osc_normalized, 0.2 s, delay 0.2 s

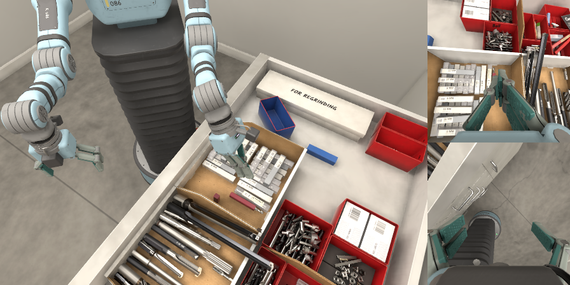R 552 -212 193, 0 0 -100, 0 -100 0, 120. L 662 231 206, 45 30 -84, 71 -69 14, 0. Camera 954 93 839, -53 10 -84, 21 98 -1

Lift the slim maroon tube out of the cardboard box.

[0.000, 0.000, -0.109, 0.000, 0.000, 0.000, -1.00, 0.000, 0.000, -0.109, 0.000, 0.000, 0.000, 1.00]
